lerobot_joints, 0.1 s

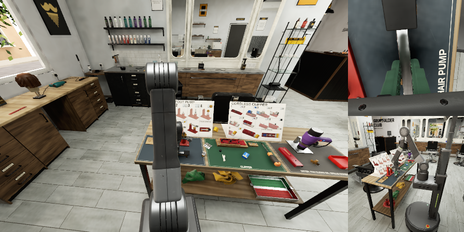R joints 0 40 109 0 31 100, 440 -64 876, 0 0 -100, -99 17 0, 14. Torso joints 492. Base. Camera -81 -7 1551, 82 -7 -57, -8 -100 0
{"j1.pos": -0.3, "j2.pos": 39.8, "j3.pos": 109.4, "j4.pos": -0.3, "j5.pos": 30.7, "j6.pos": 100.1, "grip.pos": 13, "t1.pos": 492.0, "forward.pos": 0.0, "left.pos": 0.0, "turn_left.pos": 0.0}

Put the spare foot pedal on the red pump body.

{"j1.pos": -0.3, "j2.pos": 39.0, "j3.pos": 109.3, "j4.pos": -0.1, "j5.pos": 31.6, "j6.pos": 100.0, "grip.pos": 0, "t1.pos": 492.1, "forward.pos": 0.0, "left.pos": 0.0, "turn_left.pos": 0.0}
